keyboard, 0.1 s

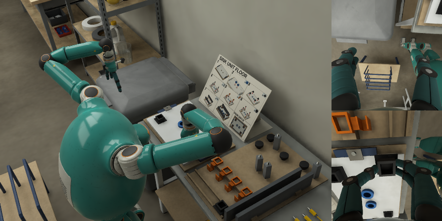R 6 1210 1153, -2 100 -1, -88 -2 -48, 32, tips 0 -25 145, 12 25 146, -12 25 146. L -383 1083 1571, 0 100 0, 49 0 -87, 126, tips 0 75 145, 12 -74 147, -12 -74 147. Base. Camera 2158, -6 64 77, 100 9 0

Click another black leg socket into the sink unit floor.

R> a4 f2 w10 x15
